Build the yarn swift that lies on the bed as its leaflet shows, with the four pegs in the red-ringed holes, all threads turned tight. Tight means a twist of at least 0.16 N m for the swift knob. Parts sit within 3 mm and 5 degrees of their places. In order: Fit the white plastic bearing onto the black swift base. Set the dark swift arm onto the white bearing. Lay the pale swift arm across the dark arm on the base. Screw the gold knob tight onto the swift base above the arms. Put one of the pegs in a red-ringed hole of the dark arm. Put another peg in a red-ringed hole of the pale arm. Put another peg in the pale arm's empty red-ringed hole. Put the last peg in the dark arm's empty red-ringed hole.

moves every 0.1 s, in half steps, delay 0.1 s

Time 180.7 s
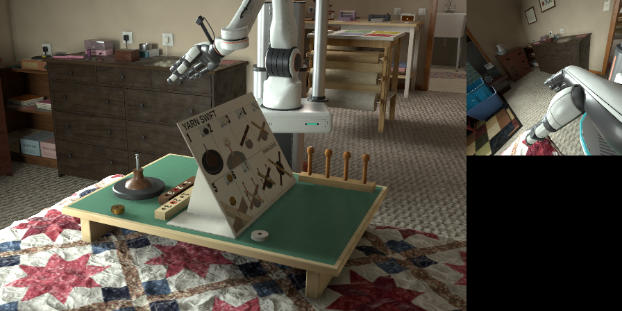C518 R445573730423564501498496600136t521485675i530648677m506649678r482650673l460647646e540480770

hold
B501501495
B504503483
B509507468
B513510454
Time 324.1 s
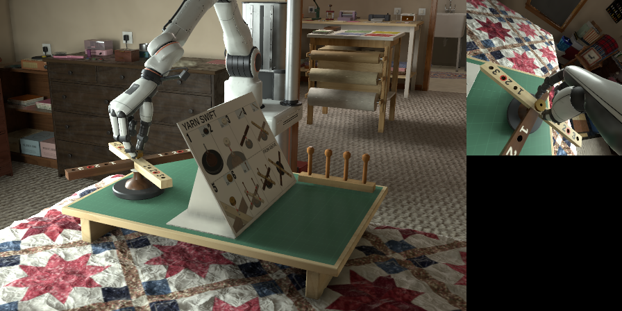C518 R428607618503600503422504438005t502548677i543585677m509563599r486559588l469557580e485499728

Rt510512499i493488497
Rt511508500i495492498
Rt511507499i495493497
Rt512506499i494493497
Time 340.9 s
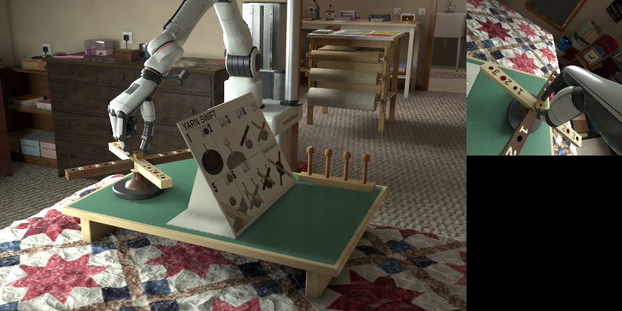C518 R428607618503600503422504438013t522543677i522590678m509563599r486559588l469557580e485499728

Rt494497500i506503500
Rt486502500i514499500
Rt481507500i518493500
Rt484509500i515491500
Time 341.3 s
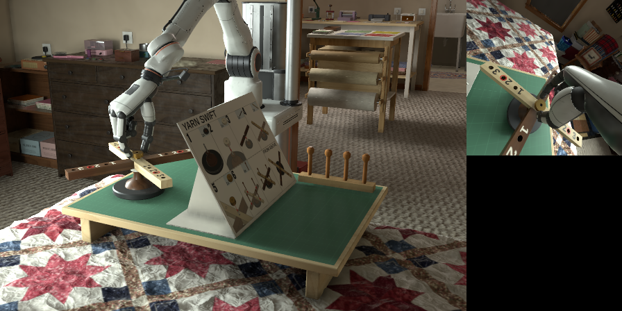C518 R428607618503600503422505438018t513540677i532594678m509563599r486559588l469557580e485499728

Rt494510500i506490499
Rt503512499i497489498
Rt509513499i493487497
Rt511508500i494491498
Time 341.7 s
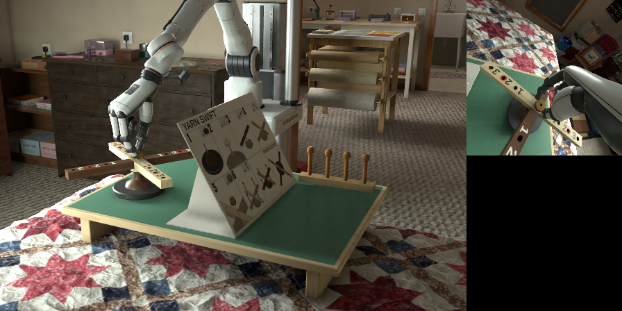C518 R428607618503600503422505438001t503550677i541582677m509563599r486559588l469557580e485499728

Rt511507499i495492497
Rt512507499i494493497
Rt513507498i493494497
Rt514507498i492494497
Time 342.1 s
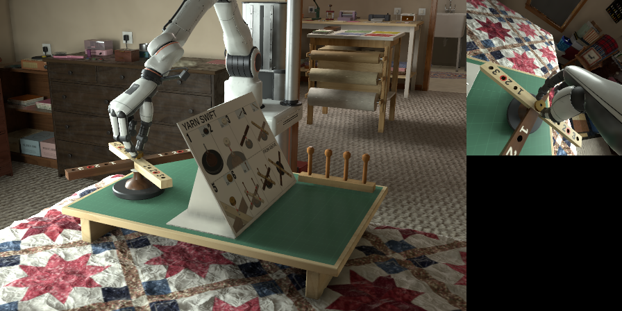C518 R428607618503600503422504438004t506549677i538583678m509563599r486559588l469557580e485499728

Rt515508497i492493496
Rt515509497i492492496
R500502503t514510497i493491497
Rt511510497i494492497
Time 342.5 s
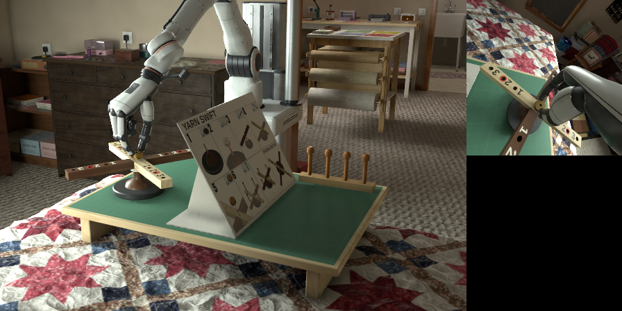C518 R428606618503600503422504438005t517548676i528585676m509563599r486559588l469557580e485499728

Rt503492501i495508502
Rt501488502i497511502
Rt500487502i498513502
Rt496489502i503509501
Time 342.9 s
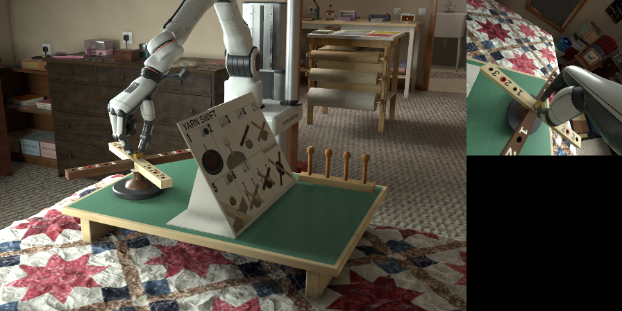C518 R428606618503600502422504437007t523548675i522590677m509564599r486559588l469557580e485499728

Rt488492501i510502500
Rt482500501i517495500
Rt482508500i517491500
Rt490510500i510491500
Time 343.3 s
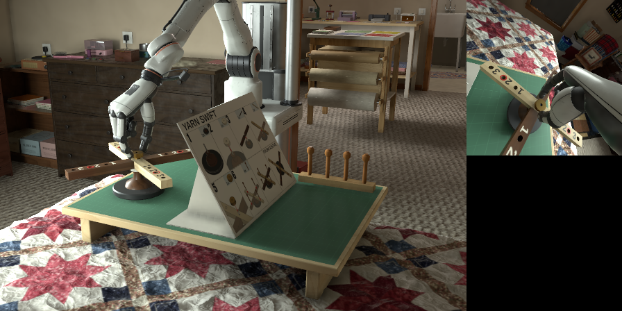C518 R428608618503600503422505438015t508541677i536592678m509564599r486559588l469557580e485499728

Rt500511500i501490499
Rt508513499i494488497
Rt510512499i493488497
Rt511507499i495492498
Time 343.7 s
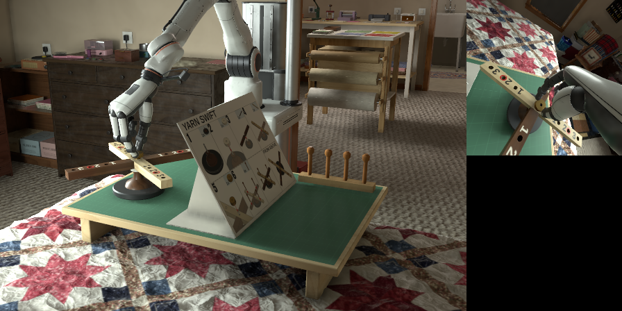C518 R428607618503600503422505438000t504551677i540582677m509564599r486559588l469557580e485499728

Rt511506499i495493497
Rt512506499i494494497
Rt513506498i492494497
Rt514507497i491494496
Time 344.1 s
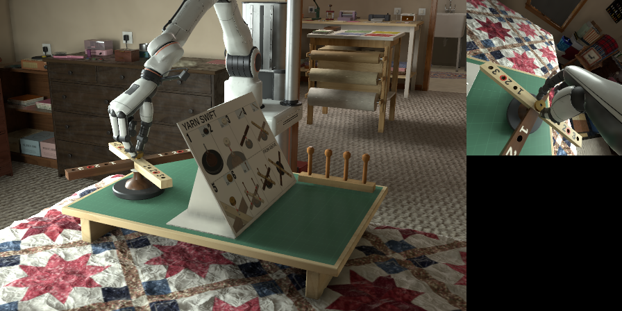C518 R428607618503600503422504438004t507548677i537584678m509564599r486559588l469557580e485499728

Rt515508497i492493497
Rt514510497i493491497
Rt512512497i494490497
Rt510513497
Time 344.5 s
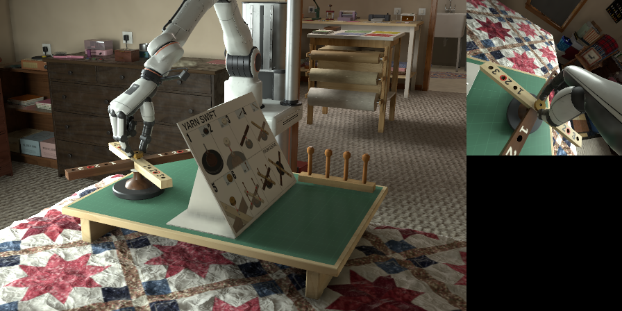C518 R428607618503600503422504438012t517543677i526589678m509564599r486559588l469557580e485499728

Rt504498500i497503500
Rt502495500i499506500
Rt500495500i501505500
Rt493498500i508502500
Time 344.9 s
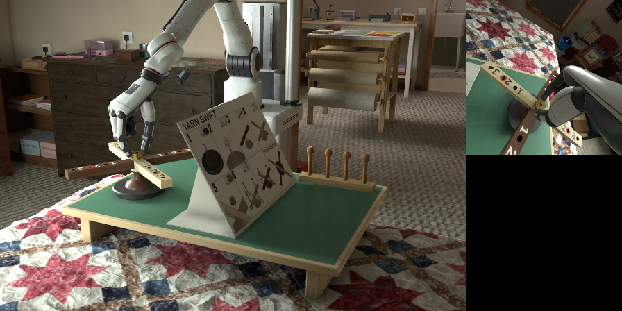C518 R428607618503600503422505438017t522540677i522593678m509563599r486559588l469557580e485499728

Rt485503500i515497500
Rt481508500i517492500
Rt486510499i513491499
Rt496511499i504490499
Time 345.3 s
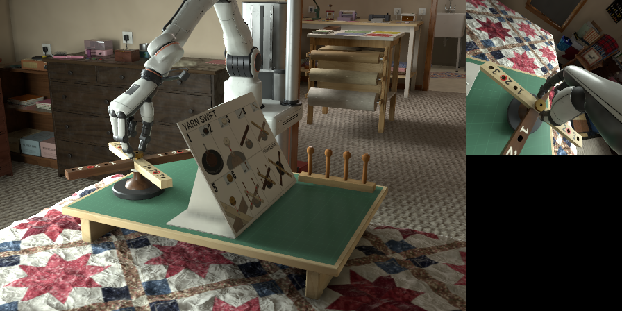C518 R428608618503600503422504438012t505543677i540589678m509563599r486559588l469557580e485499728

Rt505512499i496489498
Rt510512499i493488497
Rt511508500i494492498
Rt511507499
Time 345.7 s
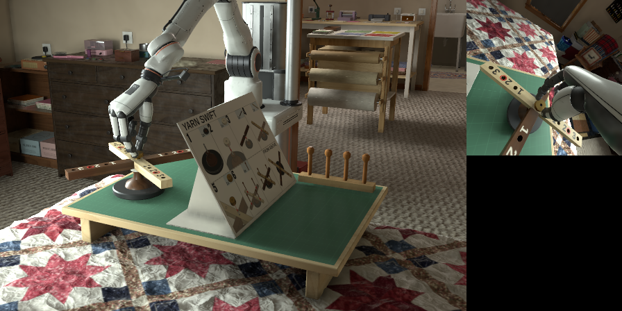C518 R428607618503600503422504438001t504551677i540582677m509563599r486559588l469557580e485499728

Rt511506499i494493497
Rt513507498i493493497
Rt514507497i492493496
Rt515508497i492493496
